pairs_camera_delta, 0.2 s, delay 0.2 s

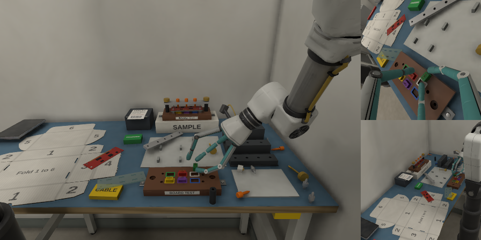R 47 132 643, -65 62 45, 76 58 30, 36, tips 0 -23 200, 21 12 200, -21 14 200. Base. Camera 435, -4 -91 -41

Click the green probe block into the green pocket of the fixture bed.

position x=-5 y=-23 z=-9 rotation rx=-5.3 ry=+8.6 rz=-15.3 grip=-1 thumb thumb_x=+0 thumb_y=-1 thumb_z=+0 index index_x=+0 index_y=+0 index_z=-1 middle middle_x=+0 middle_y=-2 middle_z=-1 | base forward=+0 left=+0 turn_left=+0.0
